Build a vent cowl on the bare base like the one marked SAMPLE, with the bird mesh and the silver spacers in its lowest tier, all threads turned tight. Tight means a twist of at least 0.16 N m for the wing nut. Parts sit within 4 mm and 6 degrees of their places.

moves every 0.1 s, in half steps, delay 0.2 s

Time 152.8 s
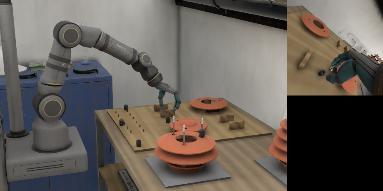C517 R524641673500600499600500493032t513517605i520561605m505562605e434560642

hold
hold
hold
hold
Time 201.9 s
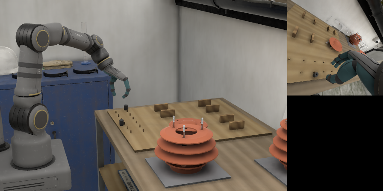C517 R476624668498600502592503460032t513517604i520562606m505562606e411558609

hold
hold
hold
R500518500
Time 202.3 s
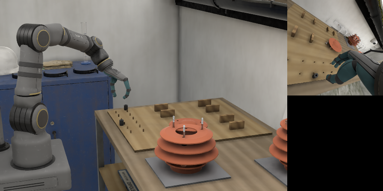C517 R476624668500600500592500460032t513517604i520562606m505562606e411558611

R500540500
R500574500498500499500
R501594498
R501592498
R501572498
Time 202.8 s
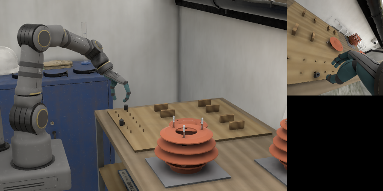C517 R476629668500600500592500460032t513517604i520562606m505562606e411558613

R501542498
R501520498
hold
hold
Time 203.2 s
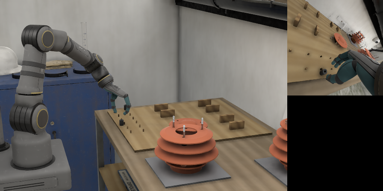C517 R476642668500600499592499460032t513517604i520562606m505562606e413560617

hold
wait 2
R504518501502500501500t500505500i500494499m500495499e496504513
R505536504
R505550504i500495500
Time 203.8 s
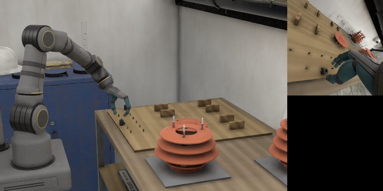C517 R476643668500600499592499460030t513518604i520561606m505561606e413560618

R502548501502500501500t500503500i500498500
R503534499t500501500
R501518498t500504500i500498500m500498500
Rt501509498i499496499m500496499
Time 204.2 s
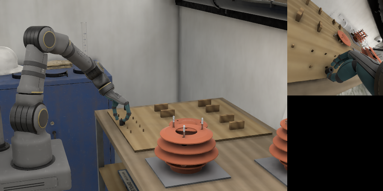C517 R477650669500600500592500460022t513522604i520556605m505557605e414561621

Rt500499500i500501500m500500501
Rt500497500
Rm500502501
Rt500505500i498496500m498496500
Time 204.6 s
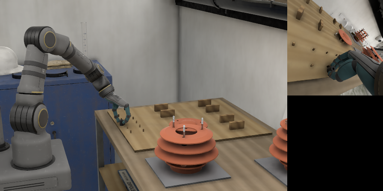C517 R477651669500600500592500460016t513526604i520554605m505555605e414562622

Rt500505501i498496500m498496501
Rt500505501m498496501
Rt500505500i500496500m500495499
Rt501508499
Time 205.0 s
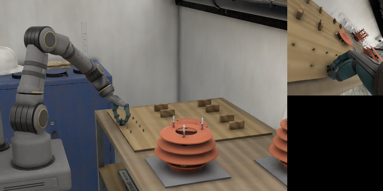C517 R477651669500600500592500460013t513527605i518553605m504553606e414562622

Rt501510498i500496500
Rt500512497m500495499
Rt500513496i499496500m499494499
Rt500513496
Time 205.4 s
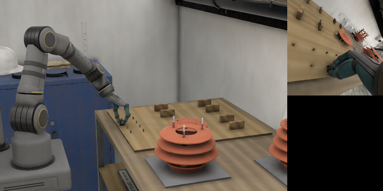C517 R477651669500600500592500460009t513530605i519553606m504551606e414562622

Rt500512496m500493497
hold
hold
R503484499
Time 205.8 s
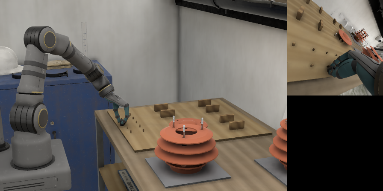C517 R477651669500600500592500460008t513531605i518554607m502550606e414561622

R506466494
R518444478
R531432455500498500500
R553434429
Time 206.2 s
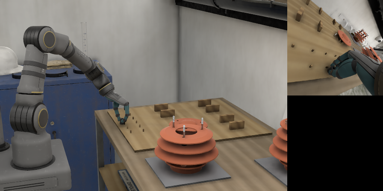C517 R477648668500600500592500460008t513531605i518554607m502550606e414561621

R569442405500496500500
R580450391500494500500
R586454385500494500500
R586454383500494500500
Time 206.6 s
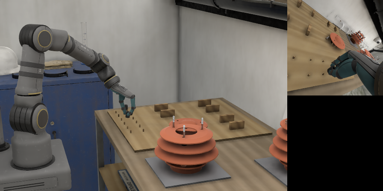C517 R485638658500600501592500462008t513531605i518554607m502550606e413559613

R586454383498494499500
R586456383498494499500
R586456383498494499500
R587456381500494500500
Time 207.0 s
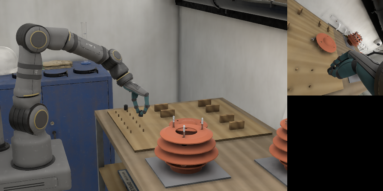C517 R499631638500600500594501465008t513531605i518554607m502550606e412557604

R587456381500494500500
R587456381501494498500
R586456383499494497500
R586454383499494497500
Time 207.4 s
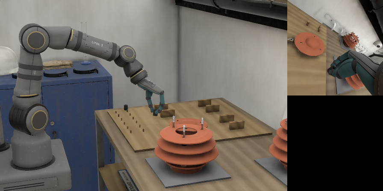C517 R511625622499600501595501468008t513531605i518554607m502550606e413557603

R586454383498494499500
R588456384498494499500
R588456384498492499500
R586456383
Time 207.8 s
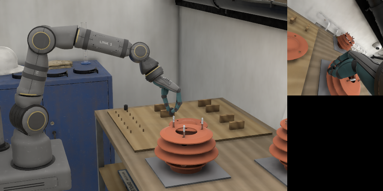C517 R524618604499600500596501470007t513531605i518554607m502550606e420559605

R583458386501492498500
R576462396501494498500
R564470414501494498500
R545486439
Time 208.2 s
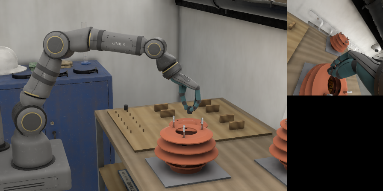C517 R537611586499600500596501474007t513531605i518554607m502550606e433563606

R527500462
R513506481
hold
R503502497
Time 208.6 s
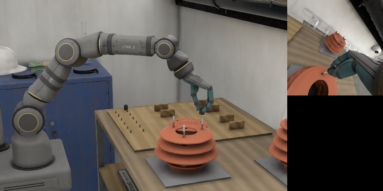C517 R544609576500600500597500476008t513531605i518554607m502550606e443569601

hold
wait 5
R499500502
hold
hold
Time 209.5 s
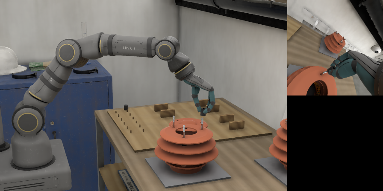C517 R545609576500600500597500476008t513531605i518554607m502550606e444570601

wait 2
R498502499501500496500
R495506503502500486500
R491508503505500478500
R491510503505500478500
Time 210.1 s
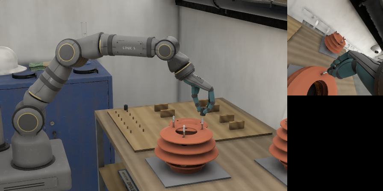C517 R545609576500600500597500476008t513531605i518554607m502550606e443569601

R493514502
R497516501
R500516500
R500514500
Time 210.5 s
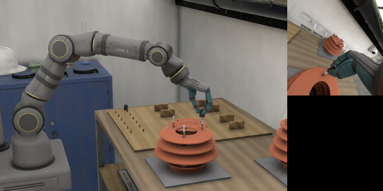C517 R544611577511599502597490476008t513531605i518554607m502550606e438566601

R500510500
hold
hold
hold
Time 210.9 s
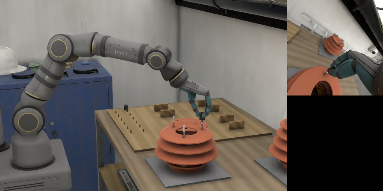C517 R544613577511599503596490476007t513532605i518554607m502550606e437566601

R502508501499500504500
R503518499499500508500
R504532499498498514500
R504540499496498518500
R504538501496498518500
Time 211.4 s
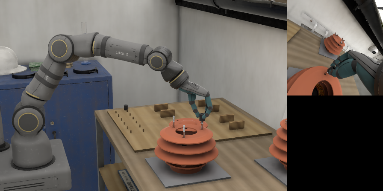C517 R544615577510599502597491476007t513532605i518554607m502550606e438566601

R504528501
R502516501498500508500
hold
hold
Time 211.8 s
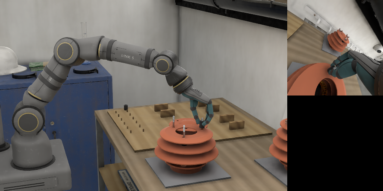C517 R544620577501600501597499477007t513532605i518554607m502550606e442569602

hold
hold
Rt499500500i500497500m501499500
R500500500500498500500t500499500i500499500m500499500
Ri500501500m500501500
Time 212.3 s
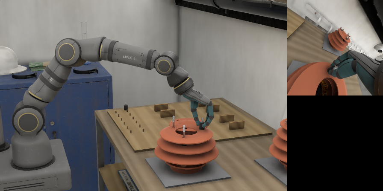C517 R544621577500600500597500477008t513532605i518554607m502550606e443569602

R500496500500500500500t500499500i499502500m499501500
R500480500i499503500m499502500
R500464500t500498500i499503500m499503500
R499446504t500492500i500506499m501509499
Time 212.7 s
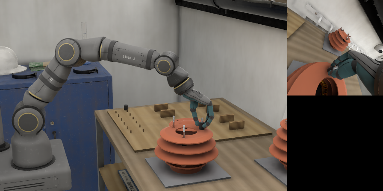C517 R544621577500600500597500477012t513529605i518555608m502552607e443569602

R494440513t500488499i501507498m502511499
R481454538500498500500i502505498m502507499
R468478567500496500500i502502499m503503500
R453502598502492501500m502500500
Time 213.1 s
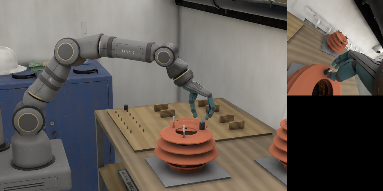C517 R544613578500600500597500477027t513521605i518561606m503561606e442569602

R445516619502492501500
R442524628502490501500
R438526633500490500500
R438526633500490500500
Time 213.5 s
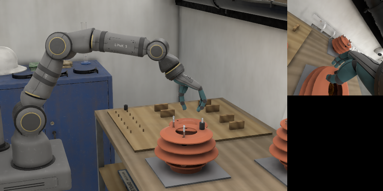C517 R537613592500600500598500480032t513517604i520562606m505562606e434564605

R437526635499490502500
R438524633499490502500
R438524633499490502500
R438524633500490500500
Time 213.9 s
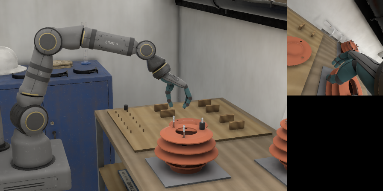C517 R527617613500600500599500485032t513517604i520562606m505562606e424560607

R438526633502490501500
R437526635502490501500
R438526633502490501500
R438524633500490500500
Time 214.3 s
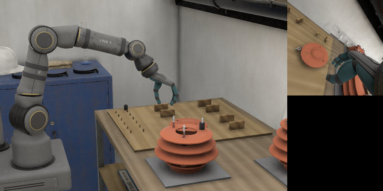C517 R518621634500600500600500490032t513517604i520562606m505562606e419559608

R436526633500490500500e490506537
R436526633500490500500
R438524633500490500500
R438524633500490500500
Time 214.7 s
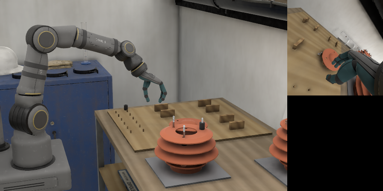C517 R508625655500600500600500496032t513517604i520562606m505562606e417559612

R438524633502490501500
R438526633502490501500
R438526633502490501500
R438526633500490500500
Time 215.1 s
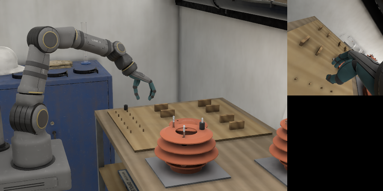C517 R498629676500600500600500501032t513517604i520562606m505562606e417561620

R438524633500490500500
R438524633500490500500
R440526628502492501500
R446534613502492501500
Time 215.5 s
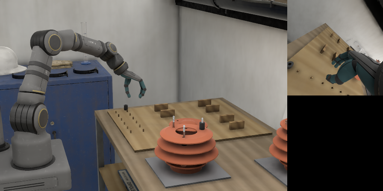C517 R489633697500600500600500506032t513517604i520562606m505562606e417566630

R456542589
R473544558
R486542531
R496528511502498501500
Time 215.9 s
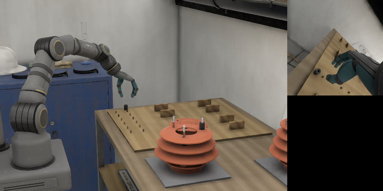C517 R481638714500600500600500510032t513517604i520562606m505562606e417574641

R499516502
hold
hold
hold
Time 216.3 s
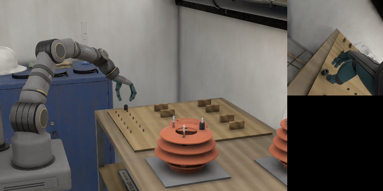C517 R479643717500600500599500511032t513517604i520562606m505562606e417577644

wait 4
R503498497
hold
hold
R503516499498500499500t500505500i500494499m500495499
R502534501
R502546501i500495500
